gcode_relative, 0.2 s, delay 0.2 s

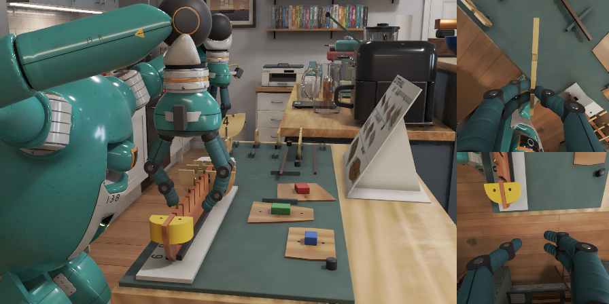R 436 -466 167, 2 1 -100, 100 0 2, 34, tips 0 -26 145, 12 25 146, -12 25 147. L 349 193 168, -3 4 -100, 70 -71 -5, 0, tips 0 9 145, 12 -8 147, -12 -8 146. Base. Camera 594 -1109 384, -16 96 -23, 99 16 0

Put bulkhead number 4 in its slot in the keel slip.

T1 G91 G1 X0.0 Y0.0 Z0.0 A0.0 B0.0 C0.0 S34.2
T2 G91 G1 X0.7 Y-47.2 Z4.4 A0.2 B0.1 C-6.7 S0.0
